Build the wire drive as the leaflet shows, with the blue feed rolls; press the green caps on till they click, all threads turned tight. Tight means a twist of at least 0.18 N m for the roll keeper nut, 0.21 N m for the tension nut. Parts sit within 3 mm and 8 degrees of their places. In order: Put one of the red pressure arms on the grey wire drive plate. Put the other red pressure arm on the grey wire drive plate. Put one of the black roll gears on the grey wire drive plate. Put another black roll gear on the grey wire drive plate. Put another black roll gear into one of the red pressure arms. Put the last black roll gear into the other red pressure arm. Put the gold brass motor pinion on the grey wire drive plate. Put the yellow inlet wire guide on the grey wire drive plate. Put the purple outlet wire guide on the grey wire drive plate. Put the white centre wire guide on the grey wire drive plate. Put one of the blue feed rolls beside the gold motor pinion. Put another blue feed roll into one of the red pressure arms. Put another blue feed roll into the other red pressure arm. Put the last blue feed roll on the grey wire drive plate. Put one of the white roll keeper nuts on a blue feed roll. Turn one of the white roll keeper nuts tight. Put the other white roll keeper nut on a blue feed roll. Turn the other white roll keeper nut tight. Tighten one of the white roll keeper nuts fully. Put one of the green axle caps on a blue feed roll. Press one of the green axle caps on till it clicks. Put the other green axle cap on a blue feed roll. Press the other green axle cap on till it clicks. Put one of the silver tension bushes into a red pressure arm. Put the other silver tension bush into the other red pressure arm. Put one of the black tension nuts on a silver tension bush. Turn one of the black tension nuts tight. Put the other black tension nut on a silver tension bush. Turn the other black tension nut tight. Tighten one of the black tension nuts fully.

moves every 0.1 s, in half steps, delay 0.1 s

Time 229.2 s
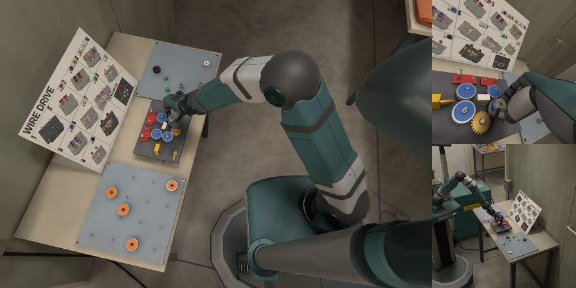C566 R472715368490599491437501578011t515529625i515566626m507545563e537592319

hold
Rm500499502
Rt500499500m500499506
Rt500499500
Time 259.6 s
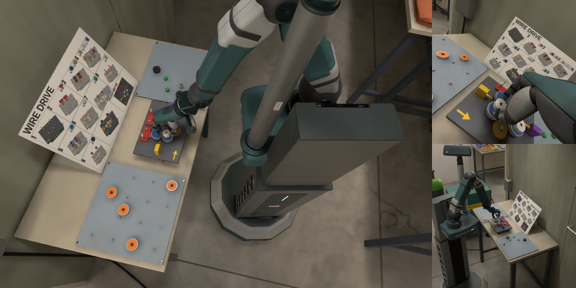C566 R468712351497599485402500518011t516528624i515565625m507544567e535581358

R500510500
R500510500
R500510500
R500508500
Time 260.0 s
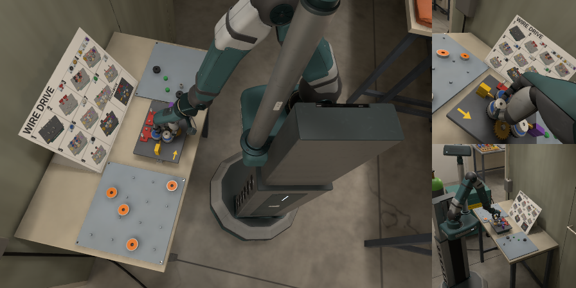C566 R468715351497599485402500518011t516528624i515565625m507544568e533582358

hold
hold
Rt500502500i500497500
Rt500501500i500499500
Rt500499500i500501500
Rt500498500i500502500
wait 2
Rt500499500i500501500m500500502
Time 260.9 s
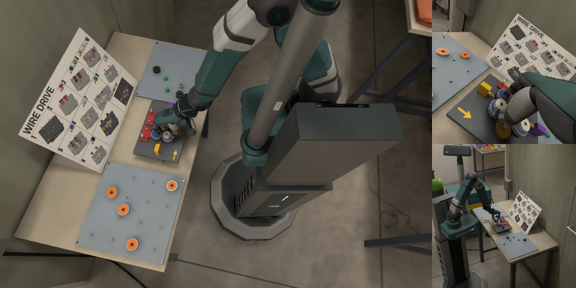C566 R468716351497599485402500518014t515526624i515567625m507544568e532583358

Rt500499500i500502500m500499503
Rm500499504
Rt500499500m500499503
Rt500499500m500500502
R500500503500502500500t500501500i500499500m500501503
